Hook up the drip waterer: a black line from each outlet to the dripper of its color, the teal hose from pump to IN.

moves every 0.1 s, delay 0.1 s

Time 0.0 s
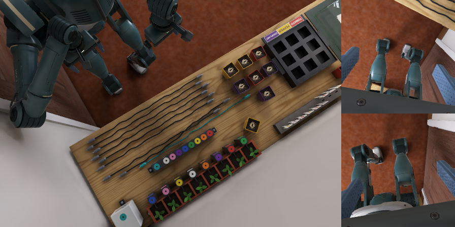C582 R428706330500600500426499433110e389684276 L498688338500600501426501432110e531651404

hold
B501502498
B505506493
B511512485
B517517477
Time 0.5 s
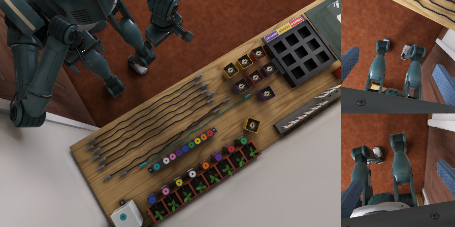C582 R429705330500600500425500434110e389684276 L499688337500600500426501433110e532651403

B522523470
B526527465
B530530461
B532532457
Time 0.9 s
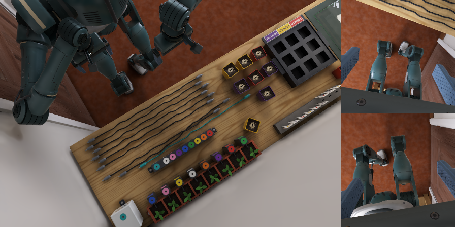C582 R436705328500600500419500441110e392684278 L507688329500600500420501441110e544651392

B533534455
B534535453
B534535454
B533534456
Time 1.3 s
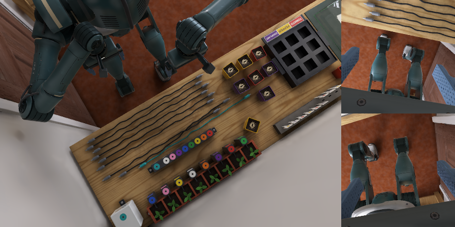C582 R447705324500600500412499452110e396684281 L517688316500600500412501452110e562651374

B530531460
B527527463
B523523469
B518519476
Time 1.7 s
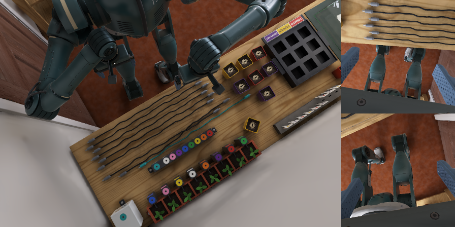C582 R456706320499600500407499463110e400684283 L524689303500600501407500462110e577651355

B513514482
B507508489
hold
hold
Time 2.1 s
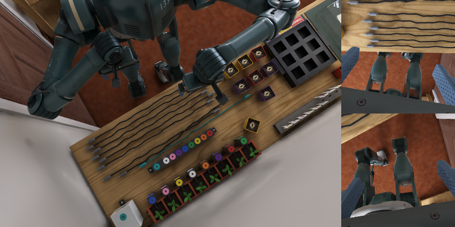C582 R459706318499600500405499467110e402684284 L527689298500600501406500467110e582651346

hold
hold
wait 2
L498501500500500501500
L495502501501499503500
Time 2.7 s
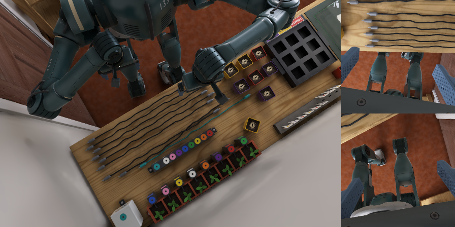C582 R459706318500600500406499467110e402684284 L526688298500600500406501467110e582651346

L490503501501498505500
L486504502502496508500e501501500
L481505503503495510500e501500501
L477505503503494513500e502503500
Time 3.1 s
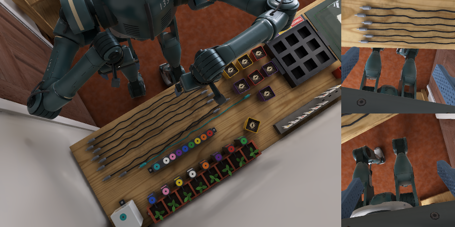C582 R459705318500600500406499467110e402684284 L522690299493600502407494464110e583652345

L473505504504492515500e502505499
L470504504506490517500e502506499
L466502505508489519500e502506499
L463498505510487521500e503507499
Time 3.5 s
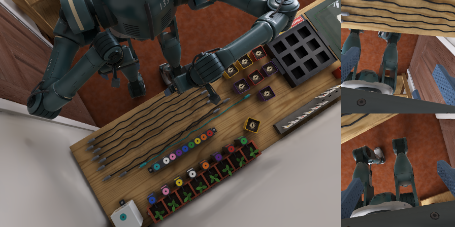C582 R459706318500600500406499467110e402684284 L511692300472596506415478452110e583653345

L462495505512484522500e503508499
L462491503514482523500e504509499
L462486500517480525500e504509499
L463482496520478526500e504508500
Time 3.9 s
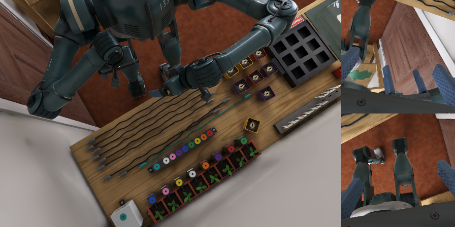C582 R459706318500600500406499467110e402684284 L495690302441580511438464430110e584656345

L466479492524476527500e504510500
L471477486527474527500e504512499
L477476479530472526500e505512500
L484478472532471526500e505513500
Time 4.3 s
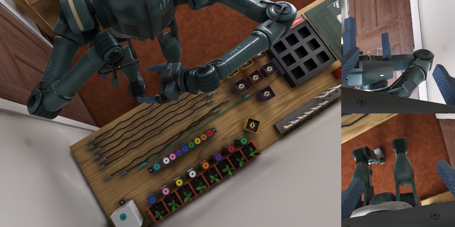C582 R459706318500600500406499467110e402684284 L480682298412548506481477405110e586660344

L492482465535470526500e504512500
L500489459538469525500e504512500
L508497455540468525500e504513500
L515508452541467524500e503513499
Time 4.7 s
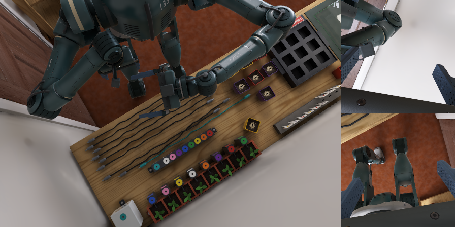C582 R459706318500600500406499467110e402684284 L476674284403516479525530408110e587665344

L521521451542467522500
L527535452543466521500
L531548457543465518500e497510495
L534558464541465514500e496509494
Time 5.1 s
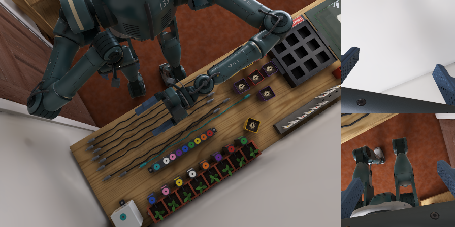C582 R459706318500600500406499467110e402684284 L485683264420511441539584463110e588670343

L538568471540463510500e492507491
L541573480538463505500e491507490
L544573490535465499500
L548571500533466494500
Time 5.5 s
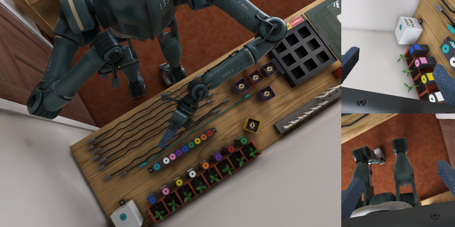C582 R459706318500600500406499467110e402684284 L501710252455542421524591534110e585674340

L551565508531467490500
L552556516528469486500
L553546522527471483500
L552534527525473482500e482495488
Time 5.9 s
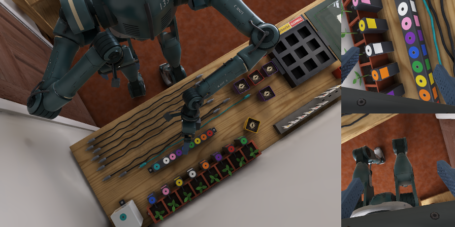C582 R459706318500600500406499467110e402684284 L522738255499578437506563578110e579674335

L549522529523476482500e483492490
L544512531522478482500e484494491
L538504531521480483500e485496492
L533498531520481484500e485494493
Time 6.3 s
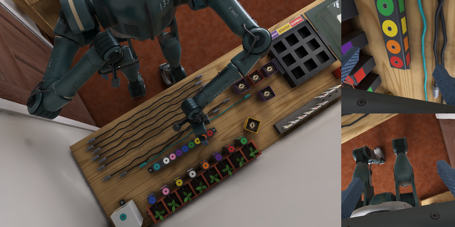C582 R459706318500600500406499467110e402684284 L543749267538589474486533593110e573672330

L527493530518483485500e486494494
L521488527516485487500e487496494
L517486524515487489500e489497495
L512486521513489490500e490497496
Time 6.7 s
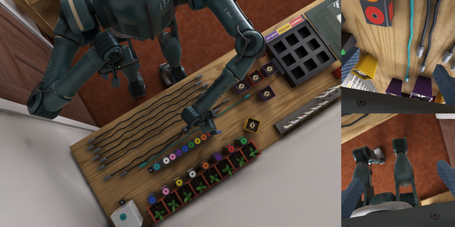C582 R459706318500600500406499467110e402684284 L555746280559580510466513593110e567670328

L509487518511490492500e491498496
L506488515509492493500e492498497
L504489511507493494500
L502491508506495496500
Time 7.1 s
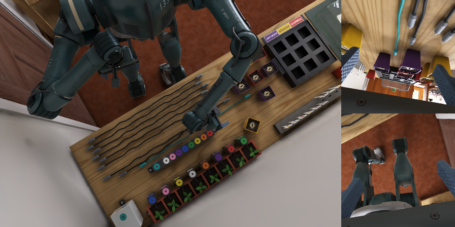C582 R459706318500600500406499467110e402684284 L559740288565569532453503588110e563669326

L502494506504497498500
L501497503502498499500
hold
L500500500
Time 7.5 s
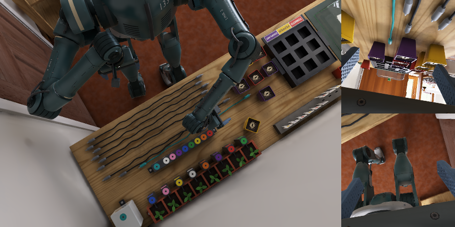C582 R459705318500600500406499467110e402684284 L560737291565565539449500586110e562669326

hold
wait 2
R500500501501500500500
R500501503504500501500
R501501506507501502500e497499500
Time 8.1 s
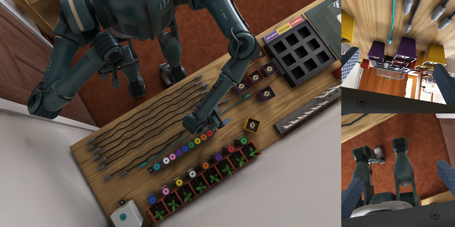C582 R459706318499600501406500467110e402684284 L560737291565564540448500586110e562669326

R502502509511501502500e494499501
R502501512514501502500e494498502
R503500514517502502500e494500502
R505498516521504502500e493499503
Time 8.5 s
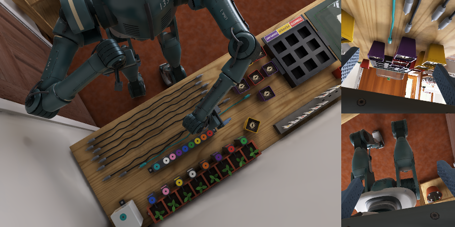C582 R460706323496598518405502469110e400684284 L560737291565564540448500586110e562669325

R508496517525506502500e490500503
R511492516527508502500e492499503
R515487513530511501500e489499504
R520483509532515500500e487498505
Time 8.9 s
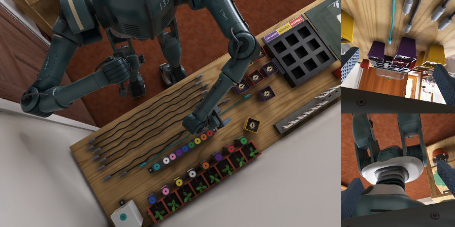C582 R464703330497585553402509481110e397684285 L560737291565564540448500586110e562669325

R525481502534519499500e487500505
R531477491535523498500e486501506
R536475477535528497500e485502507
R540477460535533497500e485499508 Le500498500
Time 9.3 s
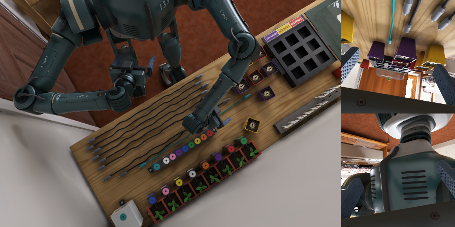C582 R475694328520548585402512516110e392684288 L560737291565564540448500586110e562670326

R542483440535539498500e485500508 Le500501500
R540490418533544499500e485500508
R534501401531548501500e487500507
R525512390528550503500e491499505
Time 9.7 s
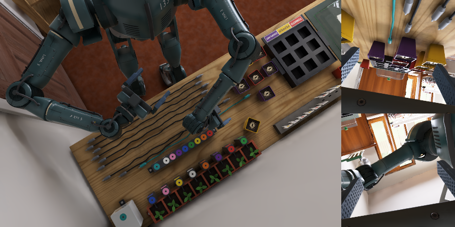C582 R493688300570505571429492570110e386684291 L560737291565565540448500586110e562669325

R516522388525549506500e495500503
R507528396522545508500e499498500
R501533406520541510500e503498498
R497534415518539511500e507498495
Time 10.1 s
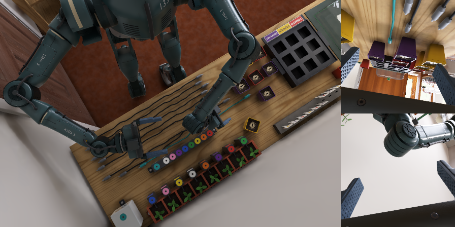C582 R498698254599499510490457590110e384683292 L560737291565564540448500586110e562669325

R494535424517537512500e510497493
R491535434516534512500e512498493
R488533442515533511500e515497492 Le500500500
R483534449515532511500
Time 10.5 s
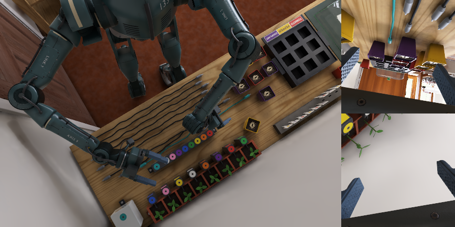C582 R495713222590519461542440568110e388682289 L560737291565564540448500586110e562669326

R478534457515531512500
R473532464514531512500e517495493 Le500500500
R469529472512530512500e517494493
R466526478511530512500e515495495
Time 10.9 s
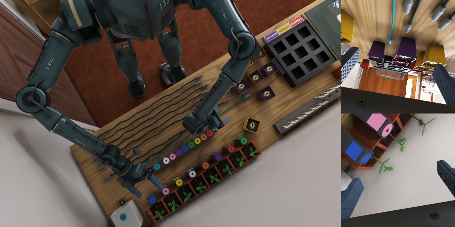C582 R484728204559544432576440526110e395681286 L560737291565564540448500586110e562669325

R463525484511529512500
R461522490511528512500
R461517497510527512500
R461513502508526513500
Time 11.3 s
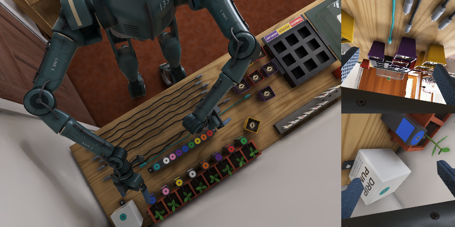C582 R467738198518563425587454483110e402679284 L560737291565564540448500586110e562669326

R463510506507524512500
R465506510507523512500e514494497
R467503513506522512500e515492497
R471499514505520511500
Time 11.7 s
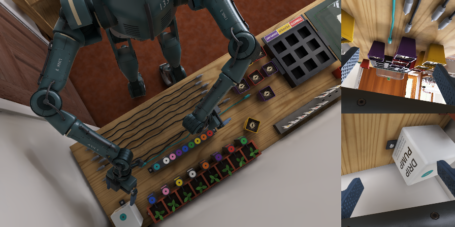C582 R452742201480571432581473448110e407677283 L560737291565564540448500586110e562669326

R473498515505519510500
R477496516504517510500
R480494516504515509500
R484494515503513508500
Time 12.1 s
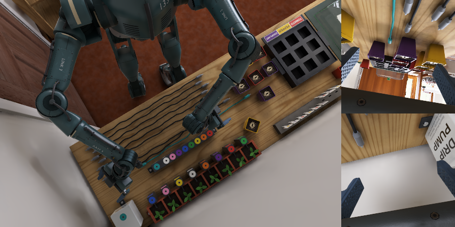C582 R441741208453570445567488427110e412676282 L560737291565564540448500586110e562669325

R486494513502512507500
R489494511502510506500
R491494510502507505500
R494495508502505504500e505495500
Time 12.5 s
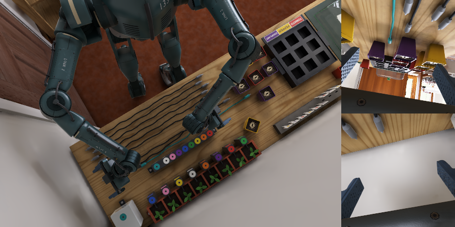C582 R435738213439566457555497417110e415675281 L560737291565564540448500586110e562669325

R496497505501504503500
R498498502
R499500501500501501500
hold
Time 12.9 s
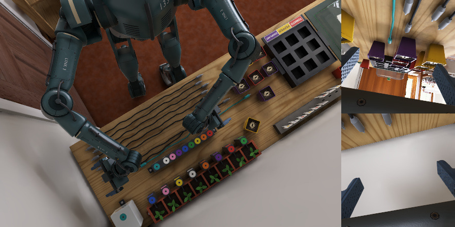C582 R434737215435564460552500414110e416674281 L560737291565564540448500586110e562669325

hold
R500501500500500500460 L500501500500500500460
R501506500500500500460 L500506500500500500460
R501511500500500500460 L500511500500500500460
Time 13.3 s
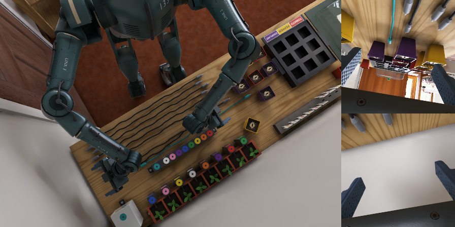C582 R434738215434564461551500414100e417674281 L560737291565565540448500586100e562669325

R501517500500500499460 L500517500500500500460
R500521500500500499460 L499520500500500500460
R500523500500500500460 L499522500500500500460
R501522500500500500461 L500521500500501500461e495510497
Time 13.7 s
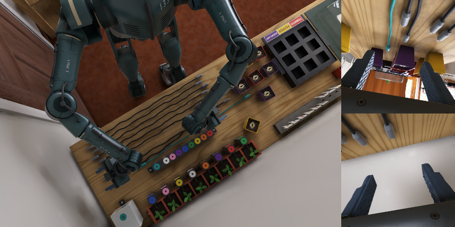C582 R434745215435565461551500414064e418678281 L560745291565564540448500586064e561673325

R501520500 L500520500
R500517500 L500516500
R500513500 L500513500
R500509500 L500509500
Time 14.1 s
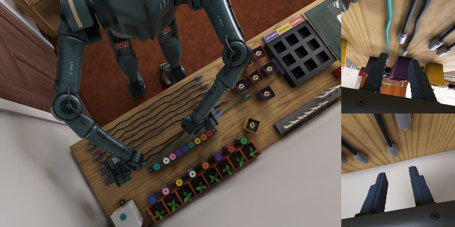C582 R434753215434565461551500414029e420683281 L560753291566564539449500586030e560678323

hold
L500501500
R501500500
hold
R500501500500500500489 L501500501500499500470
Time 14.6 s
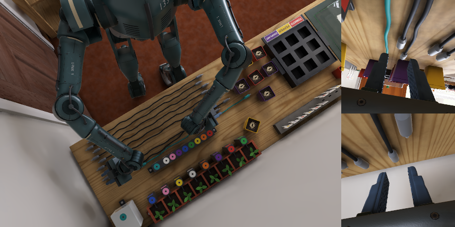C582 R434755215435565461551500414030e420685281 L560754291566564539449500586030e559680323

R499506500500499500500 L510500504500497499500
R499511500 L519501508500496499500
R499513499 L521506510500497500500
R500513499 L517510509
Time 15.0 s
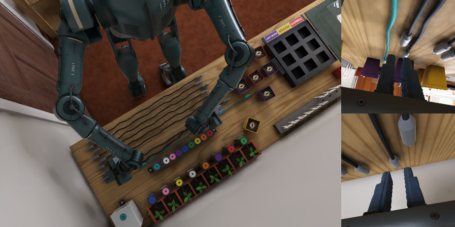C582 R434758215435565460552500415019e420686281 L565755293565564542446500584006e562680324

R500511500 L511511506
R500508500500499500500 L505511503
R499505500 L502510501
R499503500 L500508500
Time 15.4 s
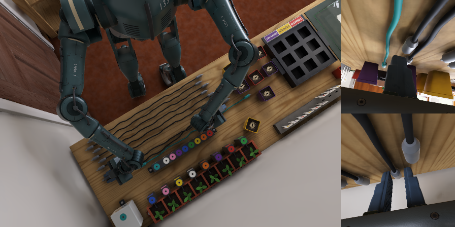C582 R434762215435564460553500415019e422689281 L569760295564564542445500584000e566682326

R499502500 L500506500
L500503500500500500519
L500501500
hold
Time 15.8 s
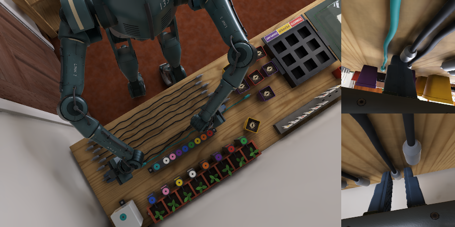C582 R434762215435564460553500415019e422689281 L569762296564564542445500584003e566684326

hold
hold
hold
hold
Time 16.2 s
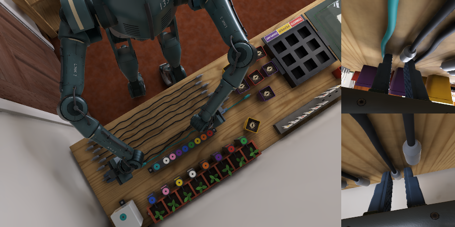C582 R434762215435564460553500415018e422689281 L569762296564564542445500584019e566684326

L499500500
L497500501
L493500499
L490500496e490500495
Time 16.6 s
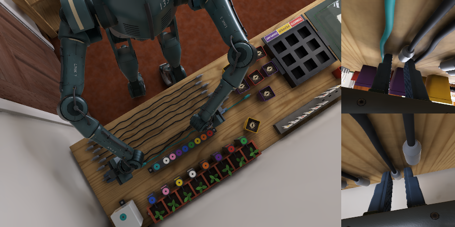C582 R434762215435564460553500415018e422689281 L568762296564564542445500584019e566684326

Re503498499 L488500493
L486500491
L487501491
L489501493
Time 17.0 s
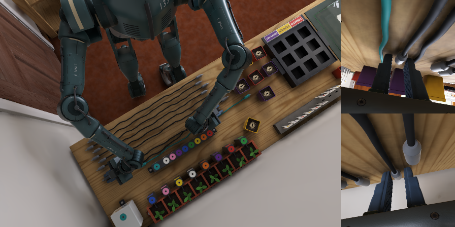C582 R434762215435564460553500415018e422689281 L563762293564564542445500584019e561684324

L493501495
L496501497
L498502498
L499503499
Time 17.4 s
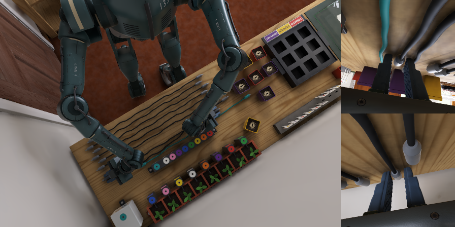C582 R434762215435564459553500415018e422689281 L561762291565564542445500584019e557686323

hold
R500502500500500500481 L499503499500500501481
hold
hold
hold
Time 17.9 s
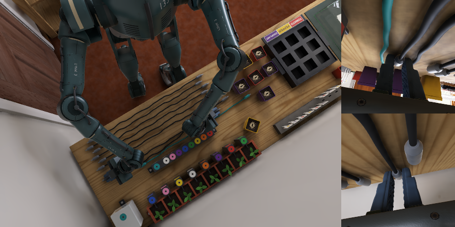C582 R434762215435564459553500415012e422689281 L561762291565564542445500583012e557686322

hold
hold
R503490501502502497500 L497492498498499503500
R507478502504504493500 L495480495496497506500
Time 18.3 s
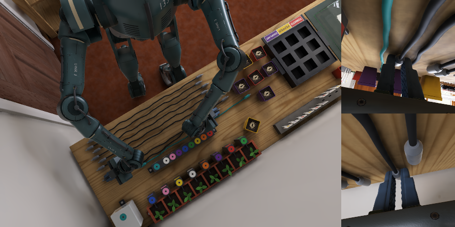C582 R434762215435565460552500415010e422689281 L560761291564564542445500584011e557686322

R509469503506506489500 L495469492493495509500
R511468504508507486500 L494467490491493512500
R512470503508507485500 L493469487490493513500e517476509
R513471503507508484500 L493471486490493513500e515479509
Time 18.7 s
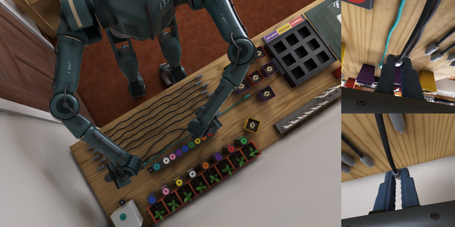C582 R438749216444578472544500410009e419682281 L558749287550577539438501579011e564678325

R514472503507508484500 L493471486490493513500e515481510
R515472503507508484500 L494472485489492513500e515485510
R516473504506508484500 L494473483489492512500e513486511
R516475504506508483500 L493475482488493511500e511489509
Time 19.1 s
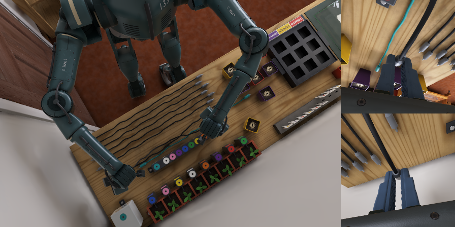C582 R444737218462592486534500406009e417676281 L555737281531591530430500571011e570669329

R517475504505508483500 L493475482488493511500e510488509
R517476504505508483500 L493476482488493511500
R518477504504508483500 L493476481487493511500
R518477504503508483500 L493477480487492511500
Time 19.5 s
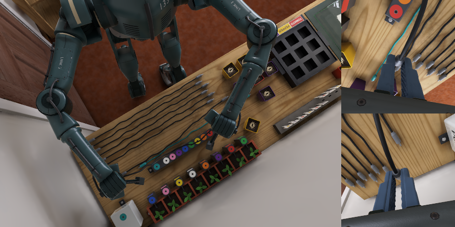C582 R452726219485599497522500402009e416673281 L552727273513598515423501564011e574664333

R518478504503508483500 L493478481487492510500
R519478505503508482500 L493478480486492510500
R519480505502508482500 L492480480486493509500
R519481505501508483500e486497503 L492480480486493509500
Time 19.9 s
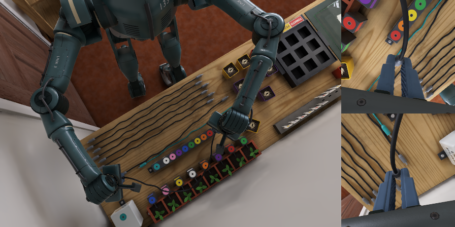C582 R460717221511599501510500401009e413672282 L549717264497600496416500554011e578662336

R520482506501508483500 L491481479486493509500
R521482506501508482500 L491482480485493508500
R521484507500508482500 L491484479485493508500
R522485507499508483500 L490484479485493507500
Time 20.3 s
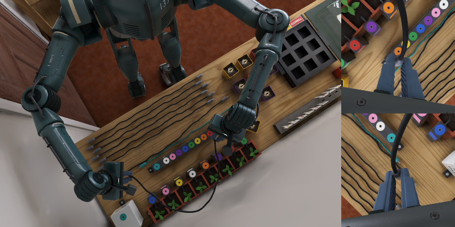C582 R468709224536593499498500400009e406671283 L545709256487596473411500545011e581661339

R524486508499509483500 L490486478485492507500e503497504
R528488509498510484500 L489487477485492506500
R534492511498513488500e488502505 L487489474486491505500
R538498513498516491500e495498502 L483491470488489505500
